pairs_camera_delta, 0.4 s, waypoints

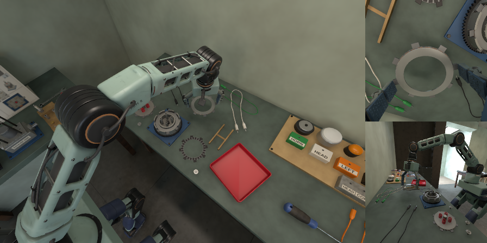R 93 -85 753, 7 34 94, -99 11 3, 127. Base. Camera 689, -9 -53 -84

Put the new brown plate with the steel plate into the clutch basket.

position x=-146 y=+43 z=-20 rotation rx=-0.1 ry=-0.6 rz=-0.2 grip=-6 | base forward=+0 left=+0 turn_left=+0.0
